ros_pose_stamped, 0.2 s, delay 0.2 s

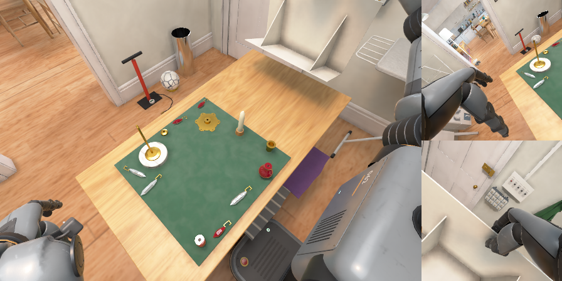R 561 -640 425, 0 -20 -98, 6 -98 20, 0, tips 17 38 123, 24 52 125, 6 51 124, -13 50 121. L 501 412 346, 1 0 -100, -100 -1 -1, 96, tips 17 13 122, 29 -106 123, 6 -107 125, -18 -107 121. Camera 240 243 762, 39 -37 -84, -72 -70 -3
right_pose: {position: {x: 0.5607, y: -0.6399, z: 0.4250}, orientation: {x: 0.995, y: 0.028, z: -0.001, w: 0.100}}
right_gripper: {position: 0.0000}
right_thumb: {thumb_x: 0.0173, thumb_y: 0.0382, thumb_z: 0.1230}
right_index: {index_x: 0.0239, index_y: 0.0520, index_z: 0.1248}
right_middle: {middle_x: 0.0056, middle_y: 0.0512, middle_z: 0.1240}
right_ring: {ring_x: -0.0128, ring_y: 0.0499, ring_z: 0.1205}
left_pose: {position: {x: 0.5009, y: 0.4116, z: 0.3462}, orientation: {x: -0.709, y: 0.705, z: -0.002, w: 0.001}}
left_gripper: {position: 0.0960}
left_thumb: {thumb_x: 0.0169, thumb_y: 0.0126, thumb_z: 0.1220}
left_index: {index_x: 0.0291, index_y: -0.1060, index_z: 0.1235}
left_middle: {middle_x: 0.0056, middle_y: -0.1069, middle_z: 0.1246}
left_ring: {ring_x: -0.0180, ring_y: -0.1070, ring_z: 0.1210}

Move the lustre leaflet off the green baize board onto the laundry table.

right_pose: {position: {x: 0.5603, y: -0.6386, z: 0.3616}, orientation: {x: 0.995, y: 0.029, z: 0.000, w: 0.098}}
right_thumb: {thumb_x: 0.0210, thumb_y: 0.0664, thumb_z: 0.1097}
right_index: {index_x: 0.0219, index_y: 0.0332, index_z: 0.1159}
right_middle: {middle_x: 0.0056, middle_y: 0.0445, middle_z: 0.1196}
right_ring: {ring_x: -0.0129, ring_y: 0.0470, ring_z: 0.1188}
left_pose: {position: {x: 0.5008, y: 0.4122, z: 0.3461}, orientation: {x: -0.709, y: 0.705, z: -0.002, w: 0.001}}
